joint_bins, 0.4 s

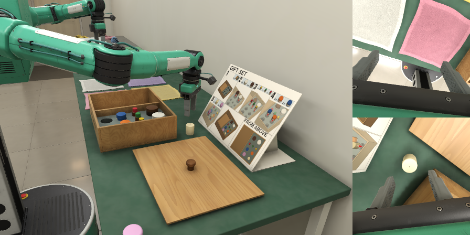R joints 78 40 -86 71 -98 84 -103, 710 -316 112, 0 -1 -100, -71 -70 1, 60. L joints 85 70 -75 126 -85 100 -115, 449 330 280, 0 0 -100, 17 -99 0, 110. Torso joints 673. Base. Camera 280 -1220 544, 34 84 -42, 93 -37 1

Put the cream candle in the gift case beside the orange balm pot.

126 127 128 127 127 126 128 138 128 128 128 128 128 128 128 255 128 128 128 128
